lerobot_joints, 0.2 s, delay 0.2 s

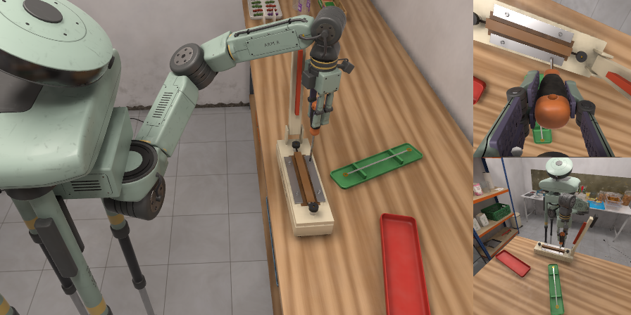R joints -71 112 68 85 -112 -112 137, 678 204 234, 1 0 -100, -35 94 0, 31. Torso joints 603. Base. Camera 443 -657 889, 2 73 -68, 100 -4 -1
{"j1.pos": -71.4, "j2.pos": 112.4, "j3.pos": 67.9, "j4.pos": 85.2, "j5.pos": -112.2, "j6.pos": -111.8, "j7.pos": 136.8, "grip.pos": 26, "t1.pos": 603.3, "forward.pos": 0.0, "left.pos": 0.0, "turn_left.pos": 0.0}

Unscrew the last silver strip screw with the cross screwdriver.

{"j1.pos": -73.3, "j2.pos": 117.1, "j3.pos": 73.0, "j4.pos": 85.5, "j5.pos": -117.2, "j6.pos": -107.1, "j7.pos": 88.8, "grip.pos": 18, "t1.pos": 603.2, "forward.pos": 0.1, "left.pos": 0.2, "turn_left.pos": 0.0}
